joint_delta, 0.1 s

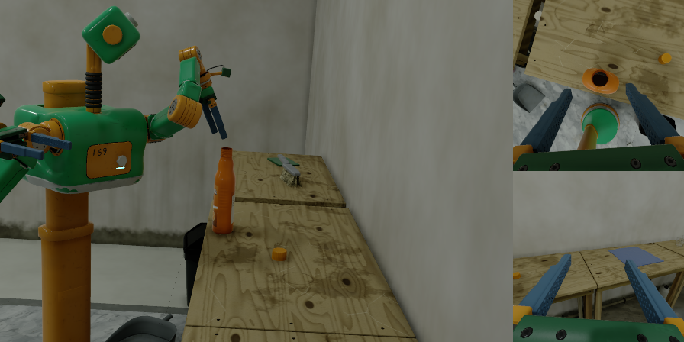R joints 0 39 76 141 -76 86 0, 319 -264 1161, 91 41 -7, 41 -91 -6, 80. L joints 106 -16 27 126 53 116 -62, 195 319 1134, 17 36 -92, 91 -41 1, 80. Torso joints 777. Camera 1542 -920 1446, -67 70 -22, 71 70 6

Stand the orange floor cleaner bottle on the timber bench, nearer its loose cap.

R500500499500499499500500 L492501505509508496499500
